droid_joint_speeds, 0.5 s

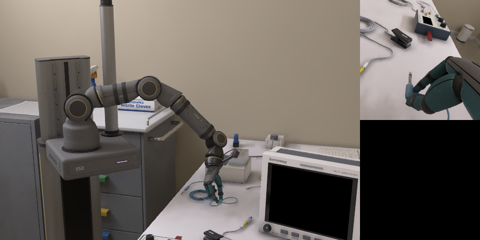R joints -67 70 -9 66 -38 60 166, 414 379 59, 38 19 -91, 35 -94 -5, 2, tips 13 29 105, 13 50 106, 5 37 55. Torso joints 595. Camera 1774 -449 739, -87 43 -24, 45 89 -1

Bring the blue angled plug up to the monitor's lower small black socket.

[-0.01, -0.15, -0.03, 0.19, -0.12, -0.19, -0.13, 1.00, 0.000, 0.000, 0.000, 0.000, 0.000, 0.000, 0.000, 0.000, 0.000, 0.000]
